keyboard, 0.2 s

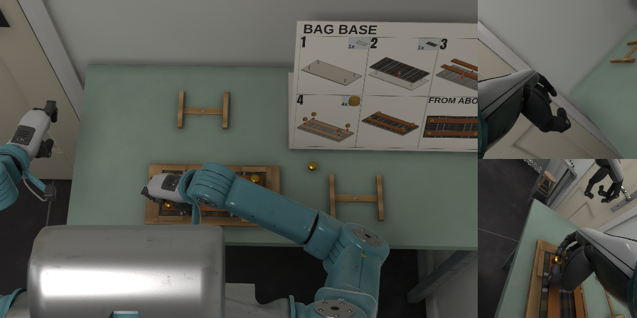R -151 1289 443, 0 100 0, -90 0 45, 10, tips 16 30 106, 21 65 108, 7 45 69. L -382 1192 567, 8 91 41, -18 42 -89, 19, tips 17 -23 106, 17 -70 108, 6 -43 74. Base. Camera 1310, -1 92 39, 100 1 0

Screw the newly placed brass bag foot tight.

R> x5 thumb -6 3 0 index 4 -4 0
